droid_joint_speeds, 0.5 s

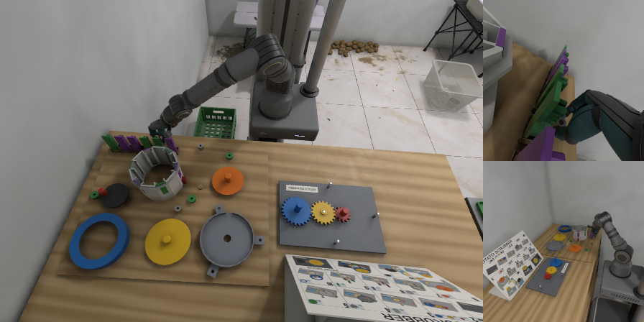R joints 14 35 -50 105 4 19 56, 301 -446 868, 18 -6 -98, -30 -96 1, 5, tips 12 28 104, 13 54 105, 6 36 57. Torso joints 480. Base. Camera 830 -87 1621, -53 -4 -85, -8 100 0

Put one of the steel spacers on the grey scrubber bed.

[-0.27, -0.30, -0.26, 0.14, -0.17, 0.12, -0.02, 1.00, 0.000, 0.000, 0.000, 0.000, 0.000, 0.000, 0.000, 0.000, -0.004, 0.000, 0.000, 0.000, 0.000]
